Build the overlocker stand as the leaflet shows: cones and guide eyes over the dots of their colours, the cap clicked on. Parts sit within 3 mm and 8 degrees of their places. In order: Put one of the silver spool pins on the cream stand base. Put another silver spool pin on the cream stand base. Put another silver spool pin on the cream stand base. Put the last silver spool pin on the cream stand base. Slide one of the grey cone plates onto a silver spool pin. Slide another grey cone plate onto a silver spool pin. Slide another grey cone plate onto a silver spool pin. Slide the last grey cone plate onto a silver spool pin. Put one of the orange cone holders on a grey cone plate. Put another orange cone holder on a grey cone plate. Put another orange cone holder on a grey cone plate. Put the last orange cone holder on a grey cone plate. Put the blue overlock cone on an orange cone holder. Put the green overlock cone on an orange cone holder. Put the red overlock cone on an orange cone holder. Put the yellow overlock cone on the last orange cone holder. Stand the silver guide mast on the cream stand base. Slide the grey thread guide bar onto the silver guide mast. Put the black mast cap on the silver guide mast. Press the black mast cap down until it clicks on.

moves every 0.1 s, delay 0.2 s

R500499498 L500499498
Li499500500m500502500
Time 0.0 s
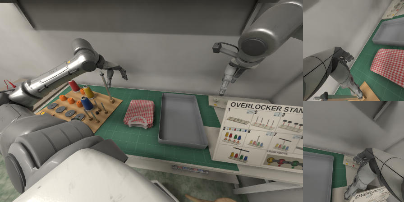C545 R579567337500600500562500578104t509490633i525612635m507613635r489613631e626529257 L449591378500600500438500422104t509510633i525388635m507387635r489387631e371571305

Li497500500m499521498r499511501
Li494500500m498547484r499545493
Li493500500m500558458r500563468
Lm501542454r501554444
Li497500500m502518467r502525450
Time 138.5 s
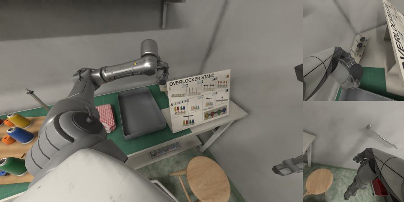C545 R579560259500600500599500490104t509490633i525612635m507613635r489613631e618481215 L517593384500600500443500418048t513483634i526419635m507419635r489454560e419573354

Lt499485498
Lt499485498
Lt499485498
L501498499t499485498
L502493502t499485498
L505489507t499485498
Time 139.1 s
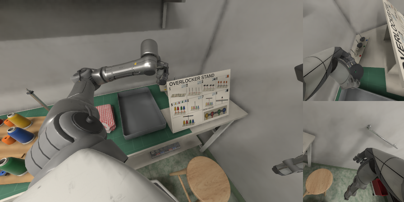C545 R579560259500600500599500490104t509490633i525612635m507613635r489613631e618481215 L517593384500600500443500418048t513483634i526419635m507419635r489454560e419573354

L512492517500499500500t499485498
L520499528500497500500t499485498
L527505537500496500500t499485498
L530509542501496500500t499485498
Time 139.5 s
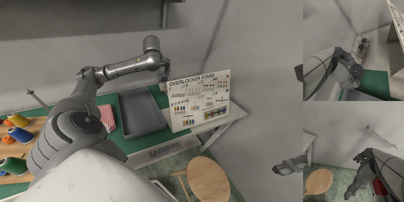C545 R579560259500600500599500490104t509490633i525612635m507613635r489613631e618481216 L522590391500600500445499417048t513483634i526419635m507419635r489454560e426573357

L531511545501496500500t499485498
L530511545501496499500t499485498i499507499
L531511545502496499500t499485498
L530513544502496500500t499485498
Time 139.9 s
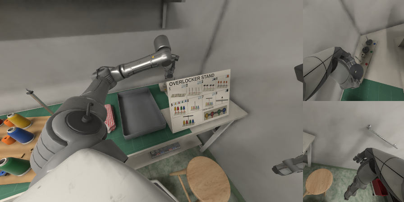C545 R579560259500600500599500490104t509490633i525612635m507613635r489613631e617480215 L534595410500600498449498414048t513483634i526419635m507419635r489454560e443576361

L529516542502496500500t499485498
L526519538502496499500t499485498
L518521526502497499500t499485498
L510521514t499485498
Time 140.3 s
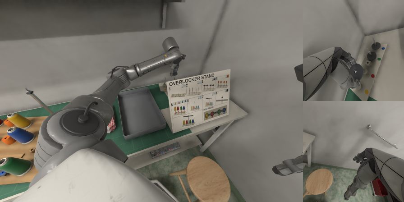C545 R579560259500600500599500490104t509490633i525612635m507613635r489613631e617480215 L546602428500600499454498411048t513483634i526419636m507419635r489454560e460576363

L504514506t499485498
L501507501t499485498
Lt499485498
Lt499485498
